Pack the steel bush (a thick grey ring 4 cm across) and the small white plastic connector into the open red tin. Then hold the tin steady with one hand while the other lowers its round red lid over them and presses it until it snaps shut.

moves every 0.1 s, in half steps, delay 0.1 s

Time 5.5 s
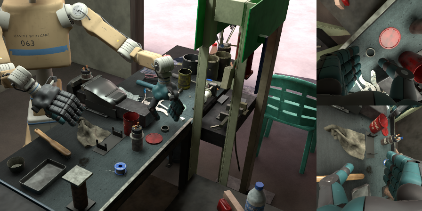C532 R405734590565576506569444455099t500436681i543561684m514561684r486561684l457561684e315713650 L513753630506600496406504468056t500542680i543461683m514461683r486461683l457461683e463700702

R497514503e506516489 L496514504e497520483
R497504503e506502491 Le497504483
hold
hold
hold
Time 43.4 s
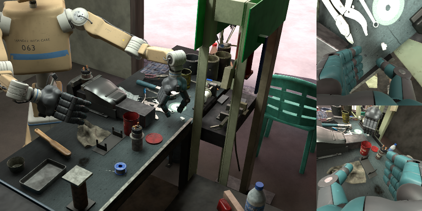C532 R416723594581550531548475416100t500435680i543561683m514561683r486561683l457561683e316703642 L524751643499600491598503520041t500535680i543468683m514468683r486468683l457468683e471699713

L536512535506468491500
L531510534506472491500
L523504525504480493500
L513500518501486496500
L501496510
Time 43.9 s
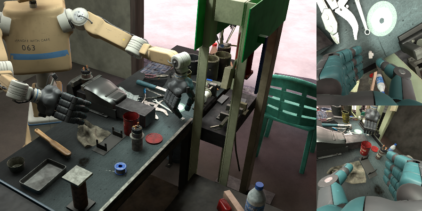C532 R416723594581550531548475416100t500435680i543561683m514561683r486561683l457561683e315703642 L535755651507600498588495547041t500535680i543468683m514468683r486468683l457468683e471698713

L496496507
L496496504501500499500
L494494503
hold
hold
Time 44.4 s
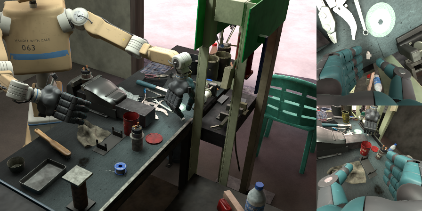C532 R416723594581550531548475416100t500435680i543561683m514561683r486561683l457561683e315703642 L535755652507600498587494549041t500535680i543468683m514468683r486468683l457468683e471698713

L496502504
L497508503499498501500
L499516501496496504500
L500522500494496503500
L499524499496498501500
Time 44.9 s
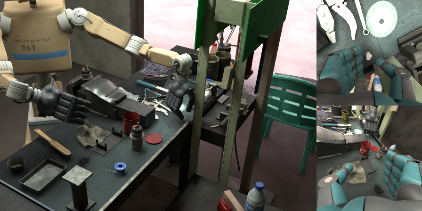C532 R416723594581550531548475416100t500435680i543561683m514561683r486561683l457561683e315703642 L536758651506600497586497550041t500535680i543468683m514468683r486468683l457468683e471697711

L497524500499498501500
L496518501499498501500
L493514504
L493508507
L492504509
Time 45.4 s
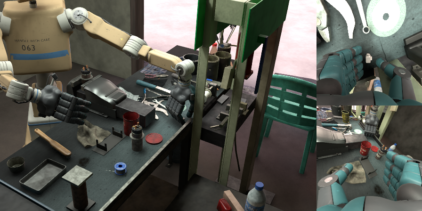C532 R416723594581550531548475416100t500435680i543561683m514561683r486561683l457561683e315703642 L537766650503600496586499552041t500535680i543468683m514468683r486468683l457468683e469696706

hold
L490498507
hold
Li500499500
Lt500498500i500502500m500502500r500502500l500502500
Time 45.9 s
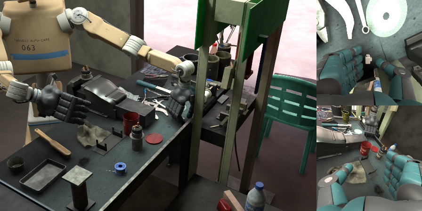C532 R416723594581550531548475416100t500435680i543561683m514561683r486561683l457561683e316703642 L537766650503600496586499552041t500535680i543468683m514468683r486468683l457468683e469695705

Lt500495500i500504500m500504500r500504500l500504500
hold
Lt500495500i500504500m500504500r500504500l500504500
Lt500495500i500504500m500504500r500504500l500504500
Li500504500m500504500r500504500l500504500
Lt500496500i500504500m500504500r500504500l500504500
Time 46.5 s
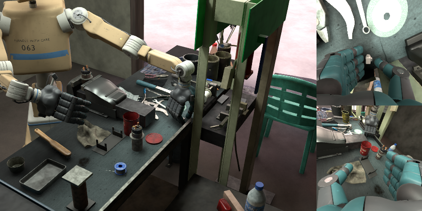C532 R416723594581550531548475416100t500435680i543561683m514561683r486561683l457561683e316703642 L537766650503600496585500552030t500529680i543473683m514473683r486473683l457473683e469695705

Lt500496500i500504500m500504500r500504500l500504500
Lt500496500i500504500m500504500r500504500l500504500
Lt500496500i500504500m500504500r500504500l500504500
Lt500496500i500504500m500504500r500504500l500504500
Lt500496500i500504500m500504500r500504500l500504500
Lt500496500i500504500m500504500r500504500l500504500
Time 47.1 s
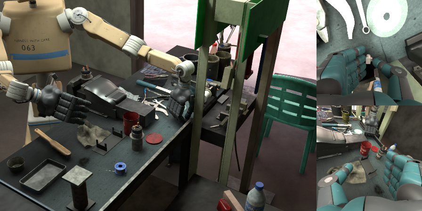C532 R416723594581550531548475416100t500435680i543561683m514561683r486561683l457561683e316703642 L537766650503600496585500552019t500524680i543479683m514479683r486479683l457479683e469695705

Lt500496500i500504500m500504500r500504500l500504500
Lt500501500i500504500m500499500r500499500l500504500
Li500505500l500505500
hold
hold
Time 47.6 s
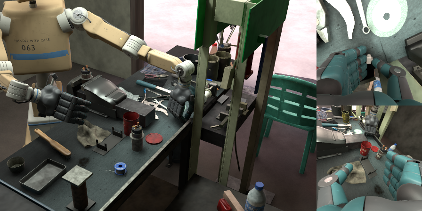C532 R416723594581550531548475416100t500435680i543561683m514561683r486561683l457561683e316703642 L537766650503600496585500552015t500523680i543481683m514481683r486481683l457482683e469695705

Lr500498500
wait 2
Lt500498500i500501500m500501500r500501500l500501500
Lt500493498i500503499m500503499r500503499l500503499
Lt500489496i500505499m500505499r500505499l500505499
Lt500488495i500505498m500505498r500505498l500505498
Lt500489496i500505498m500505498r500505498l500505498
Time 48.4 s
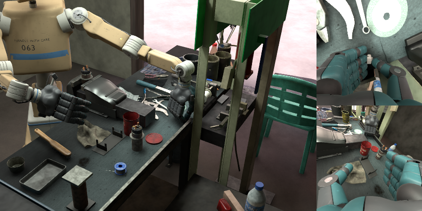C532 R416723594581550531548475416100t500435680i543561683m514561683r486561683l457561683e316703642 L537766650503600496586499552011t500520679i543483683m514483683r486483683l457483683e469695705

hold
Lt500492498
Lt500494498i500503499m500503499r500503499l500503499
hold
L490496507t500498500i500501500m500501500r500501500l500501500
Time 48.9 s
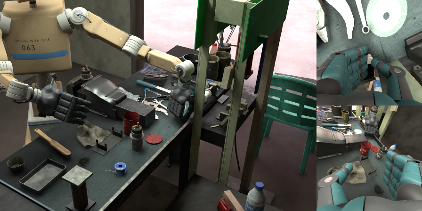C532 R416723594581550531548475416100t500435680i543561683m514561683r486561683l457561683e316703642 L537766650504600496586499552010t500519679i543484683m514484683r486484683l457484683e469695705

L490494507
L490486507
L489478509
L487470510
L486466511t500497499
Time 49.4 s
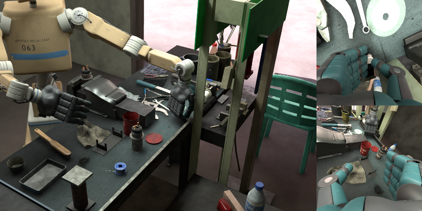C532 R416723594581550531548475416100t500435680i543561683m514561683r486561683l457561683e316703642 L537764650504600496586499552010t500520680i543484683m514484683r486484683l457484683e469696707

L487470510t500496499m500502500r500502500
L489478509i500502500l500502500
Lt500495498m500503499r500503499
Lt500494498i500503499l500503499
Lt500494498m500502499r500502499
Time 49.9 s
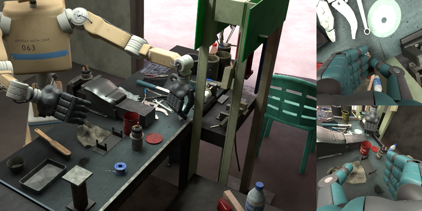C532 R416723594581550531548475416100t500435680i543561683m514561683r486561683l457561683e315703642 L536759651504600496586499552006t500517679i543486683m514486683r486486683l457486683e471697711

Lt500502502i500500501m500500501r500500501l500500501
Lt500503502i500498501m500498501r500498501l500498501
Lt500499500i500501500m500501500r500501500l500501500
L492494506t500502501i500499500m500499500r500499500l500499500
Lt500497499i500502500m500502500r500502500l500502500
L493494504t500502501i500499501m500499501r500499501l500499501
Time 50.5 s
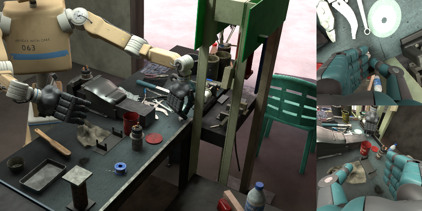C532 R416723594581550531548475416100t500435680i543561683m514561683r486561683l457561683e315703642 L535759651504600496586499552004t500516679i543486683m514486683r486486683l457486683e471697711

Lt500498499i500501500m500501500r500501500l500501500
R494496506 Lt500504501i500498500m500498500r500498500l500498500
Lt500509501i500492500m500492500r500492500l500492500
Lt500515501i500487500m500487500r500487500l500487500
L492496506500502500500t500517501i500484500m500484500r500484500l500484500
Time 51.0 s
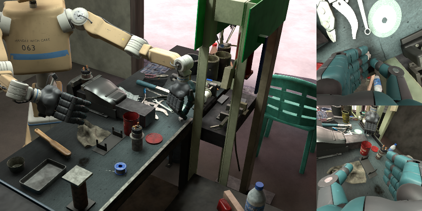C532 R416723594581550531548475416100t500435680i543561683m514561683r486561683l457561683e315703642 L535759651504600496586499552012t500519680i543482683m514482683r486482683l457482683e471697711

Li500489500m500489500r500489500l500489500
L493496504499502499500
L493496504
L493496504500502500500
L492496503500502500500
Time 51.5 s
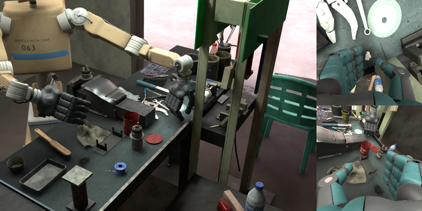C532 R416723594581550531548475416100t500435680i543561683m514561683r486561683l457561683e315703642 L535760651504600496587499550039t500534681i543469683m514469683r486469683l457469683e471697711

L492496503500502500500
L493498504500502500500
L493496504499502499500
L493498504500502497500
L494502506
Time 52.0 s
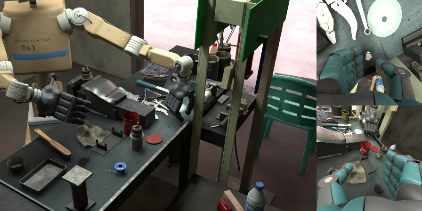C532 R416723594581550531548475416100t500435680i543561683m514561683r486561683l457561683e315703642 L535760650503600496588499548040t500534681i543469683m514469683r486469683l457469683e471698711

L492508503500502500500
L493514504
L494516506t500498500i500501500m500501500r500501500l500501500
L493512504t500494500i500505500m500505500r500505500l500505500
L489506503
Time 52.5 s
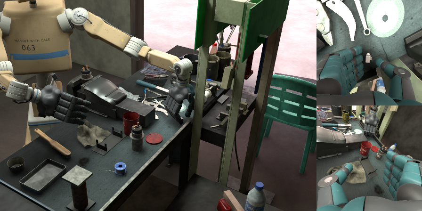C532 R416723594581550531548475416100t500435680i543561683m514561683r486561683l457561683e315703642 L535764650504600496588499547040t500534681i543469683m514469683r486469683l457469683e470699710

L483498497t500494500i500505500m500505500r500505500l500505500
L477496492t500495500i500505500m500505500r500505500l500505500
L474494489t500496499i500501500m500501500r500501500l500501500
L473494487t500499500
L472494486t500497499i500501500m500501500r500501500l500501500
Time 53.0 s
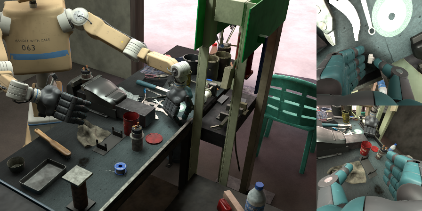C532 R416723594581550531548475416100t500435680i543561683m514561683r486561683l457561683e315703642 L531766648504600496588498547026t500528680i543476683m514476683r486476683l457476683e469701710

L469496483501498501500t500492497i500504499m500504499r500504499l500504499
L467496482503500503500t500487496i500506499m500506499r500506499l500506499
L467496482503500506500t500489497
L469496483t500504502i500499501m500499501r500499501l500499501
L469496483501500501500i500497501m500497501r500497501l500497501
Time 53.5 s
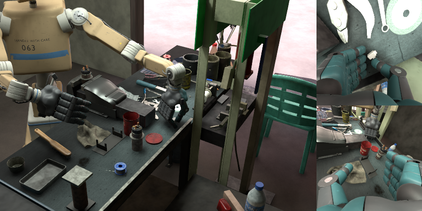C532 R416723594581550531548475416100t500435680i543561683m514561683r486561683l457561683e315703642 L525766642502600498588499547013t500519678i543480683m514480683r486480683l457480683e466702706

L474494489503500500500t500514503i500491501m500491501r500491501l500491501
L482492493501500501500t500513501i500490500m500490500r500490500l500490500
L487490499
L493482504
L496464504
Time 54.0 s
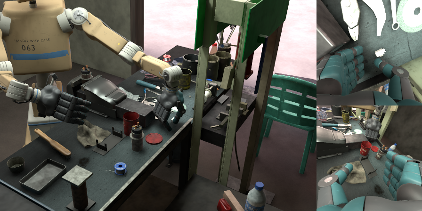C532 R416723594581550531548475416100t500435680i543561683m514561683r486561683l457561683e315703642 L520766638500600500588500547035t500531680i543470683m514470683r486470683l457470683e464702702

L494448506t500502500
L494448503
L496460504
L496476504500512500500
L494490506500530500500
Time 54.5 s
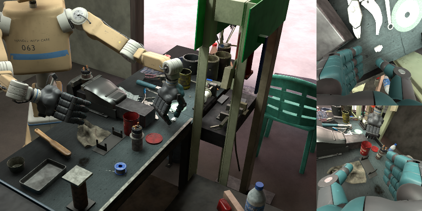C532 R416723594581550531548475416100t500435680i543561683m514561683r486561683l457561683e315703642 L520755638501600500589500546040t500534680i543469683m514469683r486469683l457469683e466699703

L496496504500550500500
L496496504500568500500
L493494504500578500500
L494494506500582500500
L496496504499580499500
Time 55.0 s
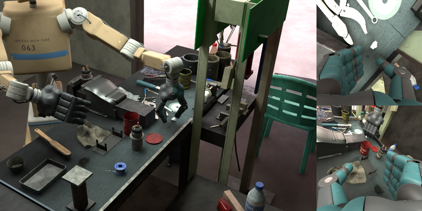C532 R416723594581550531548475416100t500435680i543561683m514561683r486561683l457561683e315703642 L520755638500600500599500488040t500534680i543469683m514469683r486469683l457469683e466699703

L496496504499580499500
L496494504500580500500
L496494504500580500500
L493496504500580500500
L493496504500580500500
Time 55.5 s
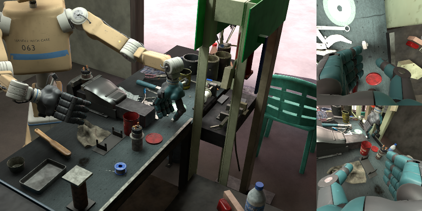C532 R416723594581550531548475416100t500435680i543561683m514561683r486561683l457561683e315703642 L520755638499600500562500421040t500534680i543469683m514469683r486469683l457469683e466698702

L494494503499580499500
L496494504499580499500
L494494506500580500500
L494494506499580501500
L494494503499580501500
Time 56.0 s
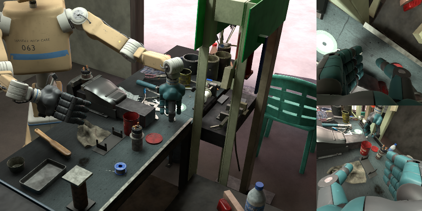C532 R416723594581550531548475416100t500435680i543561683m514561683r486561683l457561683e315703642 L520755638499600500488500401040t500534680i543469683m514469683r486469683l457469683e466698702

L496496504500580500500
L493494504499580499500
L494496506499580499500
L496496507500568500500
L493494504500550500500
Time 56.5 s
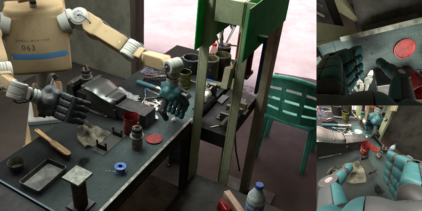C532 R416723594581550531548475416100t500435680i543561683m514561683r486561683l457561683e315703642 L520755638499600500426500433040t500534680i543469683m514469683r486469683l457469683e466698702

L493494504500528500500
L496494504500510500500
hold
hold
L493496507499504499500t500499500i500501500m500501500r500501500l500501500
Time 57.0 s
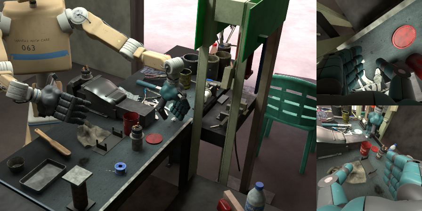C532 R416723594581550531548475416100t500435680i543561683m514561683r486561683l457561683e315703642 L520755638499600501411500453040t500534680i543469683m514469683r486469683l457469683e466697701

L494498509499510499500t500498500
L497500514499518499500t500495499i500502500m500502500r500502500l500502500
L499500516499526499500t500499500i500501500m500501500r500501500l500501500
L500500517499532499500t500501500
L500500517499536499500
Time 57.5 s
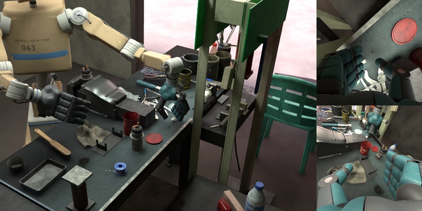C532 R416723594581550531548475416100t500435680i543561683m514561683r486561683l457561683e315703642 L520756640500600500406500466036t500532680i543470683m514470683r486470683l457470683e467700704

L499500518500536497500
L499502518500536497500
L500500517499536499500
L500500517499536499500
L500502517500536497500
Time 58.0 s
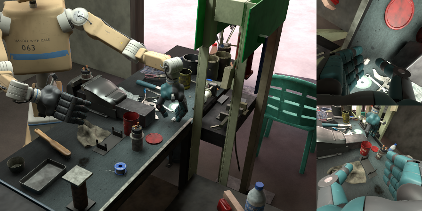C532 R416723594581550531548475416100t500435680i543561683m514561683r486561683l457561683e315703642 L521757643502600499400502502037t500533680i543470683m514470683r486470683l457470683e468702710

L500502517500536497500
L500502517499534499500
L500500520499534499500
L500500517499534499500
L500500514499530499500
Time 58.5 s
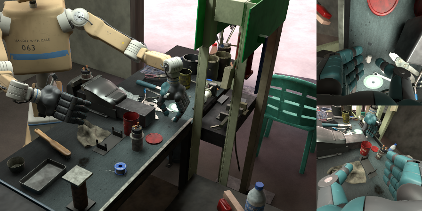C532 R416723594581550531548475416100t500435680i543561683m514561683r486561683l457561683e315703642 L523759647504600498407504536037t500533680i543470683m514470683r486470683l457470683e470705716

L499500513499522499500
L497498509499512499500
L497496506500506500500
hold
hold
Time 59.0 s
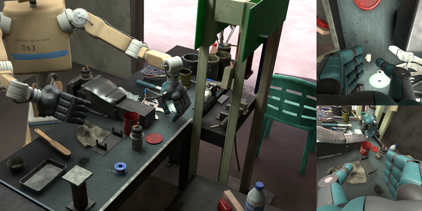C532 R416723594581550531548475416100t500435680i543561683m514561683r486561683l457561683e315703642 L523760649504600496415505553037t500533680i543470683m514470683r486470683l457470683e471705719

hold
L497500503
L499506504
L500514503500500497500
L501518504
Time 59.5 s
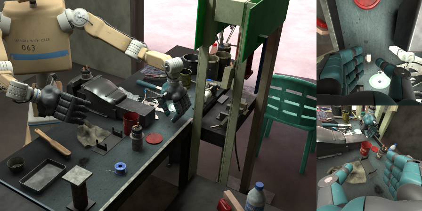C532 R416723594581550531548475416100t500435680i543561683m514561683r486561683l457561683e315703642 L524763649504600497415505553037t500533680i543470683m514470683r486470683l457470683e470706718

L500520503
L499516504
L496510504
L497504503
hold
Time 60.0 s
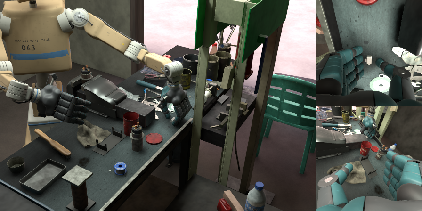C532 R416723594581550531548475416100t500435680i543561683m514561683r486561683l457561683e315703642 L524767649504600497415505553037t500533680i543470683m514470683r486470683l457470683e469707718

L497504503t500501501
hold
hold
Lt500499501i500502500m500502500r500502500l500502500
Lt500496500i500504500m500504500r500504500l500504500
Li500504500m500504500r500504500l500504500
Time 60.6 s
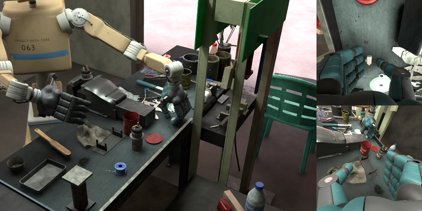C532 R416723594581550531548475416100t500435680i543561683m514561683r486561683l457561683e316703642 L524767649504600497415505553035t500533680i543472683m514472683r486472683l457472683e469707717

L497504503500498497500t500496500i500504500m500504500r500504500l500504500
Lt500496500i500504500m500504500r500504500l500504500
Li500504500m500504500r500504500l500504500
L499504501t500496500i500504500m500504500r500504500l500504500
Li500504500m500504500r500504500l500504500
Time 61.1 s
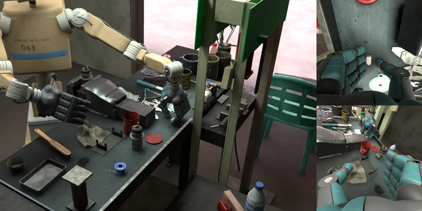C532 R416723594581550531548475416100t500435680i543561683m514561683r486561683l457561683e316703642 L524767650504600498415504552029t500531680i543477683m514477683r486477683l457477683e469707717

Lt500496500i500504500m500504500r500504500l500504500
Lt500501500i500504500m500504500r500504500l500504500
Li500504500m500504500r500504500l500504500
Li500504500m500504500r500504500l500504500
Li500504500m500504500r500504500l500504500
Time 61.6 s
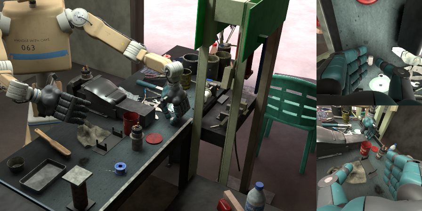C532 R416723594581550531548475416100t500435680i543561683m514561683r486561683l457561683e316703642 L524767649504600498415504552023t500532680i543483683m514483683r486483683l457483683e469707716

Lt500501500i500504500m500504500r500504500l500504500
R496496504 Li500504500m500504500r500504500l500504500
Li500504500m500504500r500504500l500504500
Lt500502501i500504500m500504500r500504500l500504500
Li500504500m500504500r500504500l500504500
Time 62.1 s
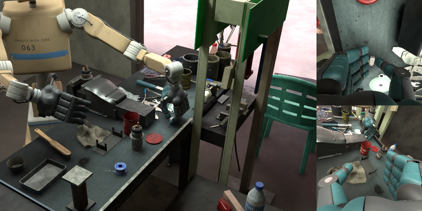C532 R416723594581550531548475416100t500435680i543561683m514561683r486561683l457561683e316703642 L524767649504600498415505552017t500532679i543489683m514489683r486489683l457489683e469707717

Lt500500501i500499500m500499500r500499500l500499500
Lt500496500i500500499m500500499r500500499l500500499
Lt500492498i500502499m500502499r500502499l500502499
Lt500490498i500504499m500504499r500504499l500504499
hold
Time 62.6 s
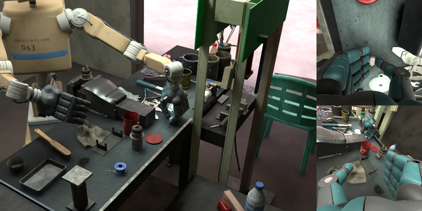C532 R416723594581550531548475416100t500435680i543561683m514561683r486561683l457561683e316703642 L524767649504600498415505552014t500530679i543491682m514491682r486491682l457491682e469707717

hold
Lm500503499r500503499
Li500503499l500503499
L497502503499500499500
hold
Lt500494499i500502499l500502499
L497500503m500502499r500502499
L497496503t500495499
L497492503
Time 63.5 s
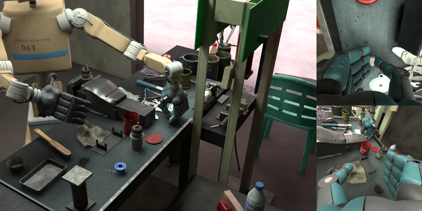C532 R416723594581550531548475416100t500435680i543561683m514561683r486561683l457561683e316703642 L524767649504600498415505552012t500529679i543492683m514492683r486492683l457492683e469707717

L497486503i500501500l500501500
L497478503t500496500
L496470504
L494466503
L497472503t500495499
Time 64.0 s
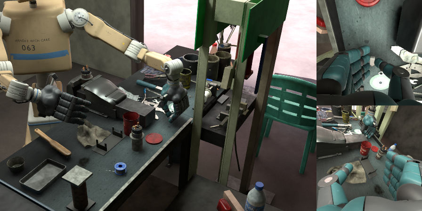C532 R416723594581550531548475416100t500435680i543561683m514561683r486561683l457561683e315703642 L524762649505600497415506552012t500529680i543492683m514492683r486491683l457492683e470706718

L497480503i500502500l500502500
L497488503
hold
hold
hold
L494488503
